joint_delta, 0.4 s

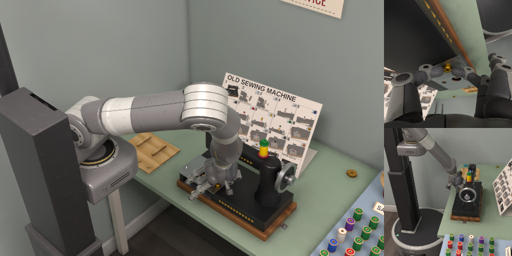R joints 77 62 42 125 -69 20 -138, 437 -156 89, 21 30 -93, -82 57 0, 15, tips 0 -21 157, 30 99 175, 0 17 159, -30 99 175. Torso joints 863. Base. Camera -517 -943 1321, 57 54 -62, 67 -74 -2

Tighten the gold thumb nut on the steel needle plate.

R343406332544557274782486t500515492i500498501m500475485r500496501 B500500500
